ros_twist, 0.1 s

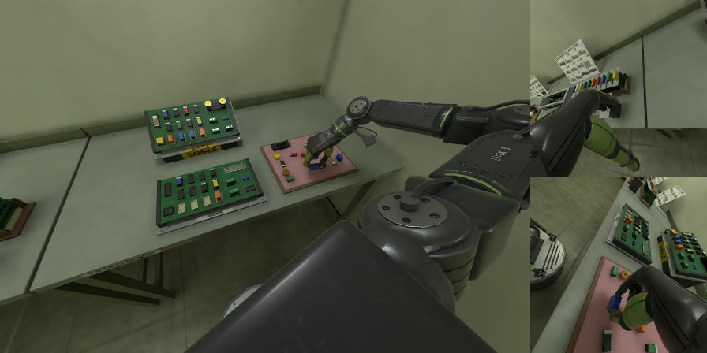R 330 -457 50, -1 -1 -100, 45 89 -1, 11, tips 15 29 124, 15 66 125, 6 43 69, -10 40 61, -21 40 55. L 437 378 263, -1 0 -100, -98 -20 1, 96, tips 15 12 123, 21 -106 124, 4 -106 125, -13 -107 122, -28 -104 102. Base. Head -36 51. Camera 82 -47 525, 51 -38 -77, -59 -80 0

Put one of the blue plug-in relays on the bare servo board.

right_twist: {linear: {x: 0.050, y: 0.203, z: 0.101}, angular: {x: 0.03, y: -0.01, z: -0.62}}
right_gripper: {position: 0.000}
right_thumb: {thumb_x: 0.000, thumb_y: 0.000, thumb_z: 0.000}
right_index: {index_x: 0.000, index_y: 0.000, index_z: 0.000}
right_middle: {middle_x: 0.001, middle_y: 0.000, middle_z: -0.020}
right_ring: {ring_x: 0.001, ring_y: 0.000, ring_z: -0.017}
right_little: {little_x: -0.001, little_y: 0.005, little_z: -0.013}
left_twist: {linear: {x: 0.000, y: 0.000, z: 0.000}, angular: {x: 0.00, y: 0.00, z: 0.00}}
left_gripper: {position: 0.096}
left_thumb: {thumb_x: 0.000, thumb_y: 0.000, thumb_z: 0.000}
left_index: {index_x: 0.000, index_y: 0.000, index_z: 0.000}
left_middle: {middle_x: 0.000, middle_y: 0.000, middle_z: 0.000}
left_ring: {ring_x: 0.000, ring_y: 0.000, ring_z: 0.000}
left_little: {little_x: 0.000, little_y: 0.000, little_z: 0.000}
cmd_vel: {linear: {x: 0.000, y: 0.000}, angular: {z: 0.00}}
head: {pan: 0.00, tilt: 0.00}
